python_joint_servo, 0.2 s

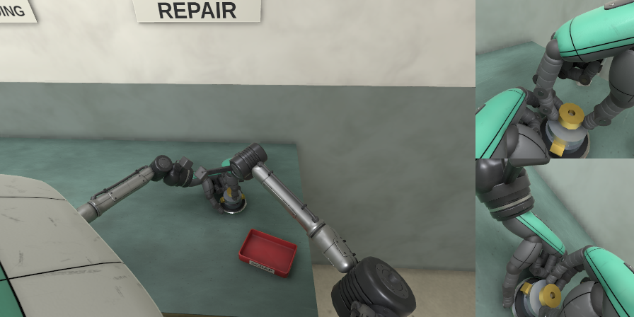R joints 62 31 -55 88 44 -69 24, 612 -92 63, 0 -1 -100, 93 36 -1, 26, tips 15 25 125, 23 67 125, 6 66 125, -10 40 66, -22 39 59. L joints 69 7 -65 39 109 -49 -11, 616 -82 14, -37 -60 -71, -85 52 0, 47, tips 15 -6 124, 15 -91 126, 6 -45 63, -10 -43 56, -22 -42 51. Torso joints 241. Base. Camera 41 -168 687, 75 8 -66, 8 -100 -2
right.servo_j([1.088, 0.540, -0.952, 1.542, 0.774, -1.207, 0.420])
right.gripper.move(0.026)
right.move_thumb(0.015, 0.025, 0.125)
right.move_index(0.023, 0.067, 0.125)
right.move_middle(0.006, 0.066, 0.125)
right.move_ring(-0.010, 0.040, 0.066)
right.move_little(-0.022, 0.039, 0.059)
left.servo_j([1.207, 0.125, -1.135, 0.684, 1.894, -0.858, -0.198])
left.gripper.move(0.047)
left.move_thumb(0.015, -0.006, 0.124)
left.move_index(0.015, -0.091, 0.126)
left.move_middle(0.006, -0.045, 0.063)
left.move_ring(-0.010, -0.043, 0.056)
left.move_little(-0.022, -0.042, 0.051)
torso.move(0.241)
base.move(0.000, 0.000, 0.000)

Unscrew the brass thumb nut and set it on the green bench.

right.servo_j([1.125, 0.540, -0.926, 1.390, 1.160, -1.138, -0.228])
right.gripper.move(0.023)
right.move_thumb(0.015, 0.031, 0.123)
right.move_middle(0.006, 0.065, 0.125)
right.move_ring(-0.009, 0.040, 0.065)
right.move_little(-0.021, 0.039, 0.059)
left.servo_j([1.206, 0.126, -1.134, 0.685, 1.895, -0.858, -0.200])
left.gripper.move(0.032)
left.move_thumb(0.016, -0.033, 0.122)
left.move_index(0.017, -0.064, 0.125)
left.move_middle(0.006, -0.044, 0.063)
left.move_ring(-0.011, -0.042, 0.056)
left.move_little(-0.021, -0.042, 0.050)
